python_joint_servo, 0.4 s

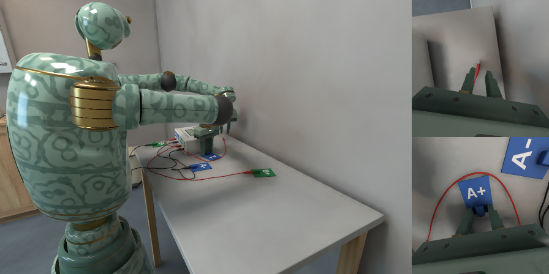R joints 94 3 -96 79 -125 95 -56, 500 54 20, 0 6 -100, -97 -25 -2, 33. L joints 105 10 -114 51 -121 96 -99, 670 183 56, 12 32 -94, 92 -38 -1, 24. Torso joints 241. Base. Camera 101 -782 400, 41 86 -32, 90 -44 -3
right.servo_j([1.633, 0.049, -1.667, 1.371, -2.189, 1.659, -0.983])
right.gripper.move(0.033)
left.servo_j([1.838, 0.168, -1.995, 0.894, -2.105, 1.679, -1.730])
left.gripper.move(0.024)
torso.move(0.241)
base.move(0.000, 0.000, 0.000)

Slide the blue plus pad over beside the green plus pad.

right.servo_j([1.627, 0.051, -1.667, 1.371, -2.193, 1.656, -0.983])
right.gripper.move(0.000)
